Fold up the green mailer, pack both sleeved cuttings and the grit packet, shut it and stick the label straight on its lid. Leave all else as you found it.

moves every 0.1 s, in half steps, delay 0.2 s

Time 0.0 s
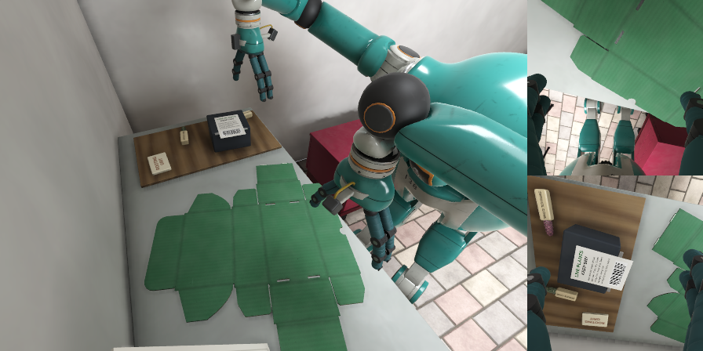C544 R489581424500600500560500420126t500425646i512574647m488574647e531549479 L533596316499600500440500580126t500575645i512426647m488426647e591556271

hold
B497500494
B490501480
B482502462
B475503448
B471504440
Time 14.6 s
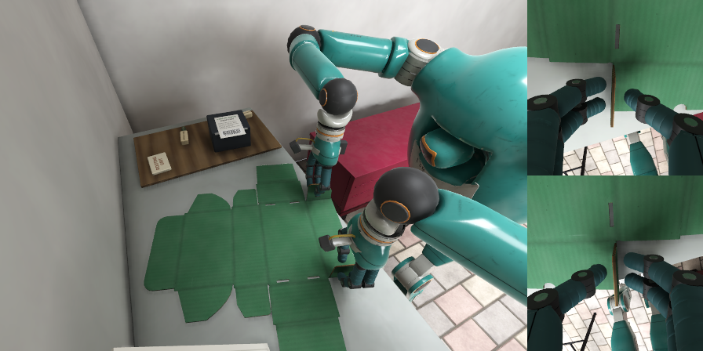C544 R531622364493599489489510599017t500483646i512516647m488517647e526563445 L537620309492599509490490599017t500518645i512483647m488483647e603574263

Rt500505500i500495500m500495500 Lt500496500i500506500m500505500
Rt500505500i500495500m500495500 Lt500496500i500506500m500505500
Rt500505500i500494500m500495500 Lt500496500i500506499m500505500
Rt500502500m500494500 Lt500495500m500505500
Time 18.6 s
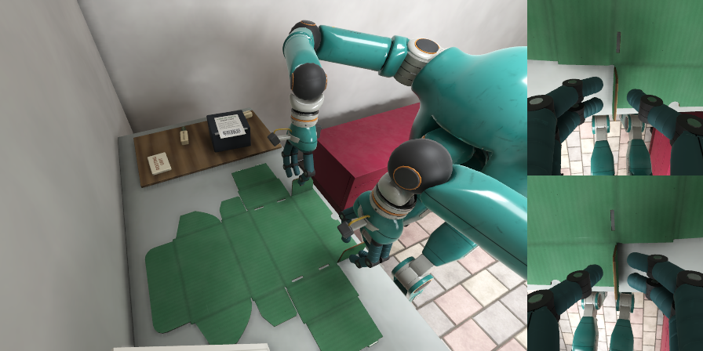C544 R518616369499599485459513590024t500479645i512520646m488520647e527561452 L541614317489599510461486591023t500520645i512480647m488481646e602571264

R406510499467500476500 L436510432539502510500
R405520494471498482500 L432520434533500512500
R407526489475498489500 L430526438525500511500
R407528489477500491500 L430528440521500511500
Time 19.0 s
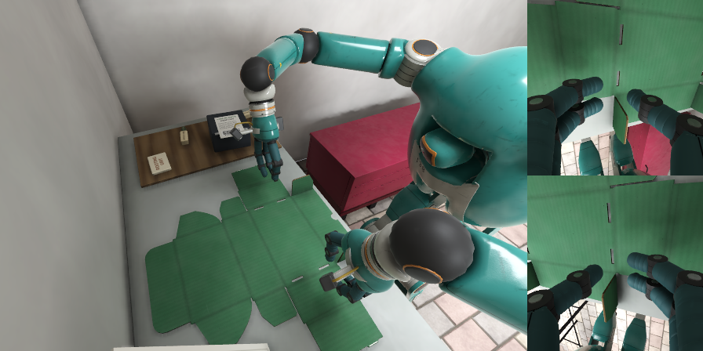C544 R500615369516591463463541584024t500479645i512520646m488520647e527567457 L529614304484591537463459583023t500520645i512480647m488481646e608576260

R409528489480502493500 L432528442521498511500
R423532488486502495500 L439532451514498507500
R441530485492500496500 L450532465508500506500
R467520492496500500500 L473520482
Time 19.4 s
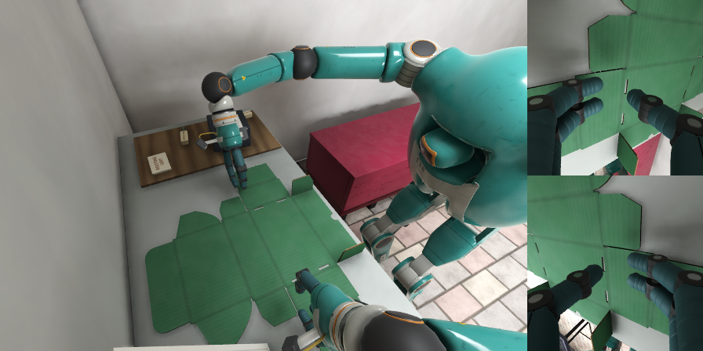C544 R481621366523583448466556575024t500479645i512520646m488520647e525576447 L514620291477582552466443575023t500520645i512480647m488481646e602582265

R488508499 L492508492
hold
hold
R500510500 L498508500
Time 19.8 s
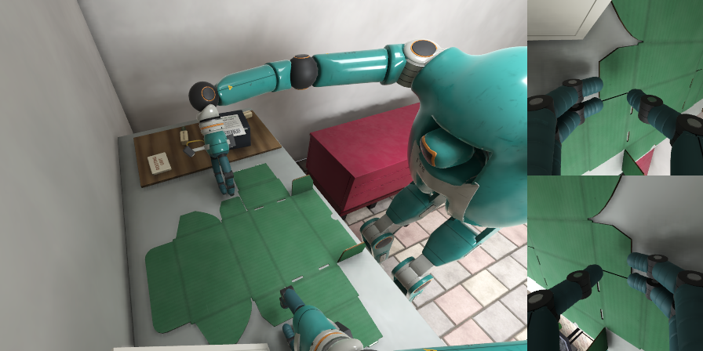C544 R475624365524581446466559574024t500479645i512520646m488520647e525579436 L509623288476581554468441574023t500520645i512480647m488481646e596584270

R500518502 L498518500
R500522504500502500500 L498522502
R498518504 L496518502
R498510502 L498512502500502500500
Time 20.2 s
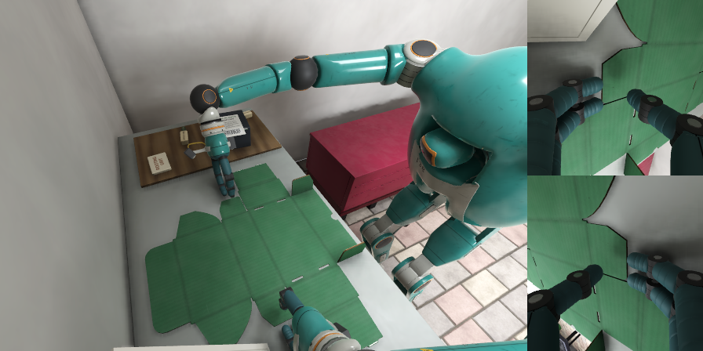C544 R475627365523581446467559574024t500479645i512520646m488520647e525579437 L508626288476581554467441574023t500520645i512480647m488481646e596584270

hold
Rm500502501
Ri500502501 Lm500498501
R500504498m500503501 L498502502i500498501
R503500488 L498500508i500497501
R509494477i500503501 L497498514
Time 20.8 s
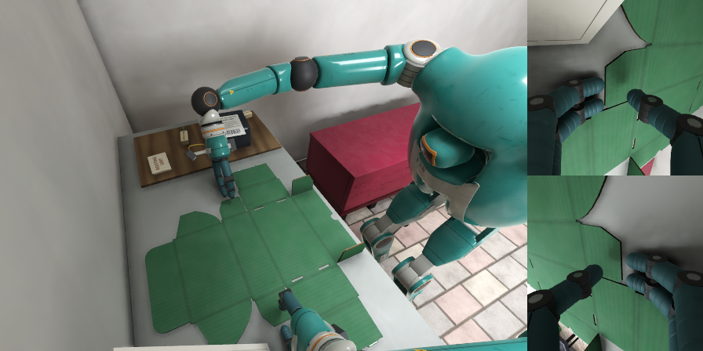C544 R475628365523581446467559574022t500479645i512519646m488518646e525581437 L508627288476581554468441574022t500520645i512482646m488481646e595585271

R511494475m500503501 L495498516m500498501
R509496479i500501500 L493498518
R505498488i500499500m500499500 L495498514
R503498490 L497498512
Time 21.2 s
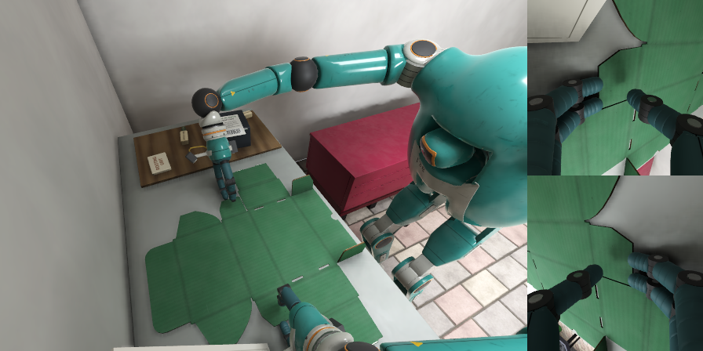C544 R476627362523581446467558574024t500479645i512520647m488520647e525580436 L508627290477581554468441574023t500521645i512480647m488480647e595585271

R504494492i500496499m500495499 L497496510m500503500
R504490492i500495499 L496492508i500504499
R505482490i500494498m500493498 L497484510i500505499m500505499
R507474488i500493498m500492498 L495474512i500507499m500507498
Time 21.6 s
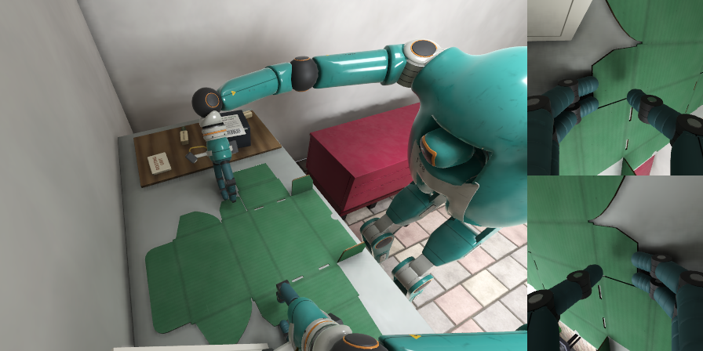C544 R477627361522582447467558575028t500479645i512524648m488525648e525580436 L507626291477582553468442575028t500521645i512475647m488476648e594585271

R509468481i500492498m500491498 L491466519i500508499m500508498
R513466475i500491498m500491498 L489466525i500509498m500509497
R516470465m500490498 L486470535502500500500i500510498m500510497
R520478457500500500500i500492498m500491499 L481476545500500500500i500510498m500511497
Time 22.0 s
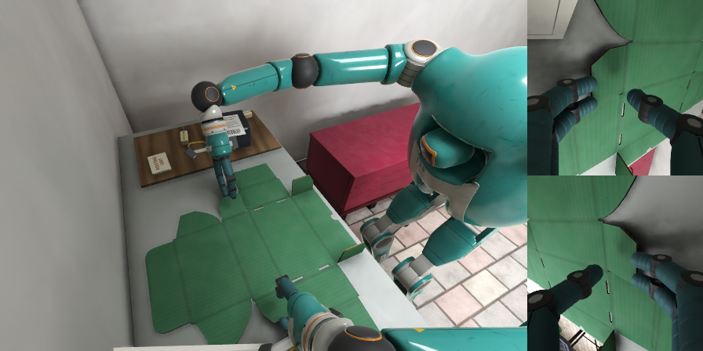C544 R477622360522582447467557575027t500479645i512523647m488524647e525577435 L507621292477582553467442575029t500521645i512475648m488474648e594583272

R521488453504500500500 L479488549498502498500i500508499
R519498455504500500500 L479500549498502498500
R518506457504500500500i500503501m500503502 L481508545498502498500i500498502m500499502
R518512459504500502500i500506502m500506503 L482514541496500498500i500494503m500495503
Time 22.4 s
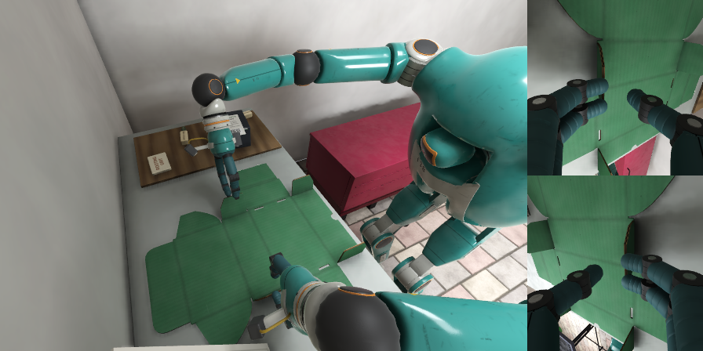C544 R480615353521583448467556576016t500479645i512513644m488512644e525574432 L504615299477583551467444576016t500521645i512487644m488487644e591579274

R516520461504500502500i500508503m500508503 L484522537496500496500i500492503m500493503
R514528467504500502500i500509504m500510504 L486528533496500496500i500489503m500490503
R510534471504500502500m500512504 L486530531496500498500i500490503
R510530471504500502500i500503500m500509502 L488528529496500498500i500492502
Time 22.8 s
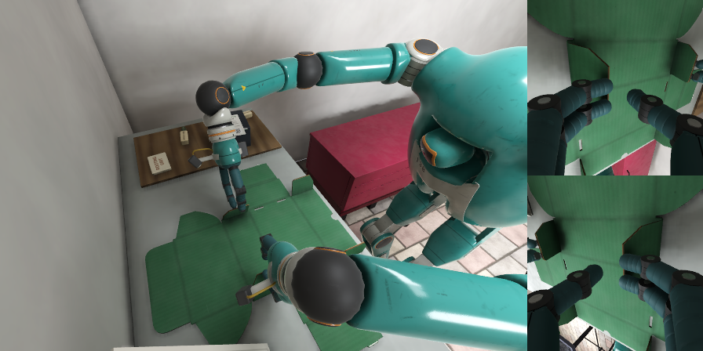C544 R484617345521584450466554577016t500479645i512514645m488511644e526574426 L500617308478584549467446577016t500520645i512487645m488487645e586579279

R509530479504500502500m500507501 L491528521496500498500
R507526484504500502500i500500499 L493526514496500498500
R504518492 L496518508
R500502500m500501500 L500504500
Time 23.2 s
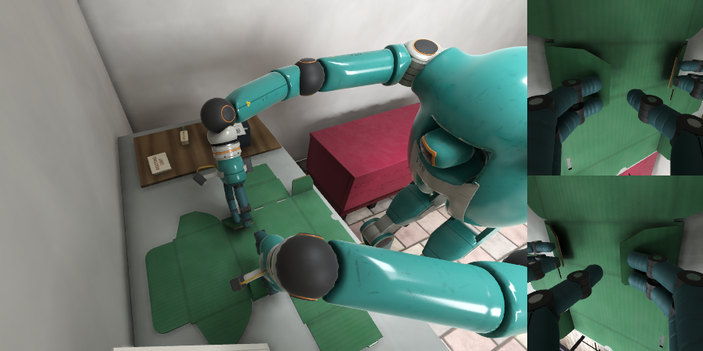C544 R486623339520586453465551579025t500479645i512520647m488522648e527576421 L498623314480586547466449579024t500520645i512479647m488480647e584581284

R493478514502500502500 L507480484498500498500i500499500
R486458531508500506500m500499500 L516456469490500497500
R481462545523500511500 L530444464474500496500
R481480549533500516500m500498499 L546454465460498496500i500502500
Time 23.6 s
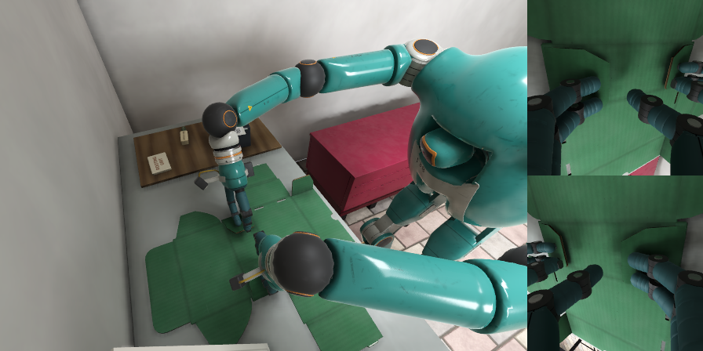C544 R486624339519587455465549580026t500479645i512520646m488523647e527576420 L498623313481587545465451580024t500520645i512478647m488480647e583581284

R486494537531500518500m500497499 L555470485460496504500
R491502523527500516500 L560484504467496512500i500503499
R495506514523502515500 L563492518471496516500
R498506504521502513500 L572494528471494522500
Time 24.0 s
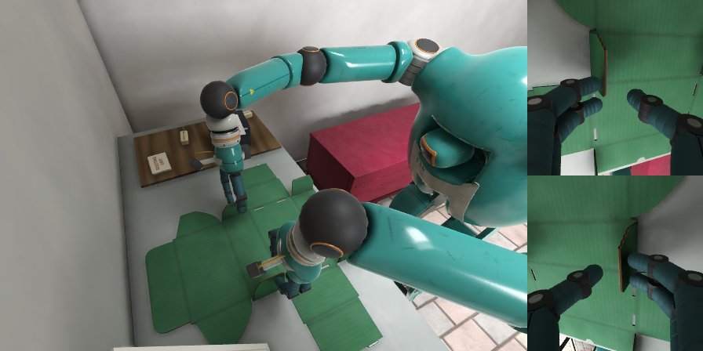C544 R482618349509596473461529587025t500479645i512520646m488522647e527568421 L507614307480595522463472589024t500521645i512478647m488480647e589572276

R500508500521502513500 L580496533469494524500
R500508494525500517500 L588496537467496526500
R496508492529502518500 L592498539466494528500
R496506492521502513500 L592506539473494524500
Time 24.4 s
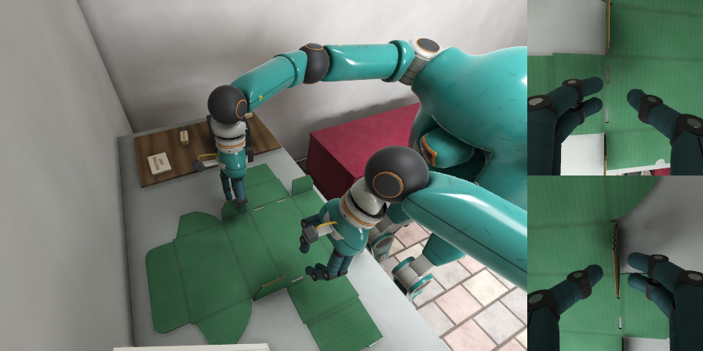C544 R481620351499599489460510591024t500479645i512520646m488520647e528566417 L521612311464593499462487592023t500521645i512480646m488480647e600569266

L588516539481496515500e498496500
R498500500502500500500 L558514527
R500500500 L523506513496500500500
hold
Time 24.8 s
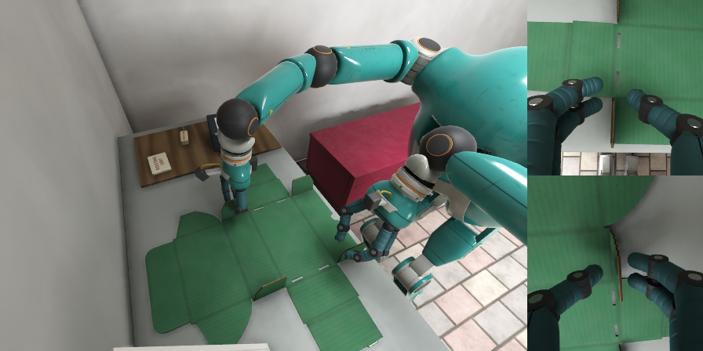C544 R480621350490599503461493592024t500479645i512520646m488520647e530565409 L540613318449583479460499592023t500521645i512480646m488480647e603567264

hold
hold
hold
Rt500504500i500496500m500495500 L500520500
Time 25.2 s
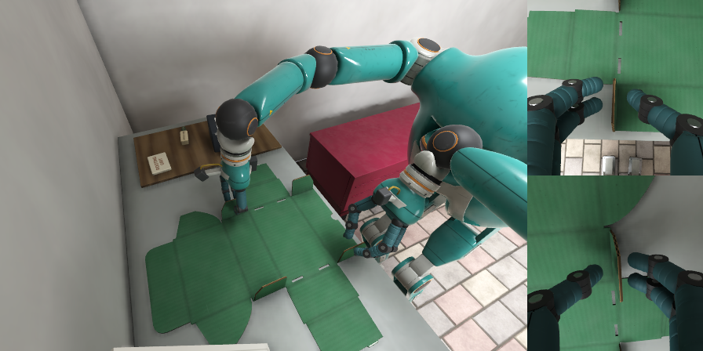C544 R480621350490599504461493592024t500479645i512520646m488520647e530565409 L543614319448583477460500592023t500521645i512480646m488480647e602567264

L500538500t500496500i500504500m500504500
Rt500504500i500496500m500495500 L500540500m500505500
Rt500504500i500495500m500495500 L500530500t500496500i500504500m500505500
Rt500504500m500495500 L500516500t500496500i500504500m500505500
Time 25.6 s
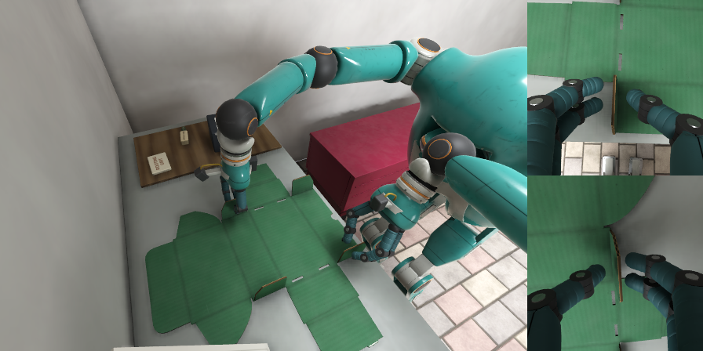C544 R480621350490599504461493592018t500482645i512517646m488517647e530565409 L543619319449583477460500592020t500519645i512482646m488481647e602569264

Rt500504500i500495500m500495500 Lt500496500i500504500m500505500
Rt500504500i500495500m500495500 L500500500t500496500i500504500m500505500
Rt500504500i500495500m500495500 Lt500496500i500504500m500505500
Rt500504500i500495500m500495500 Lt500496500i500504500m500505500
